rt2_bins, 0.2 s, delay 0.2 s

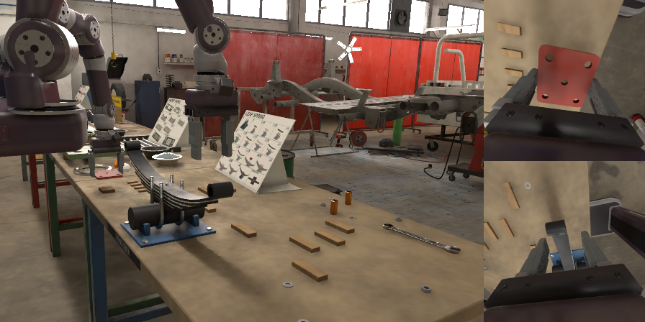R 344 -297 270, 1 0 -100, -100 1 -1, 58. L 323 455 73, 0 -1 -100, -100 1 0, 88. Base. Camera -48 -1035 425, 52 83 -20, 85 -53 2

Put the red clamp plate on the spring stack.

0 128 128 128 128 128 128 98 130 112 161 128 128 128 44 128 128 128
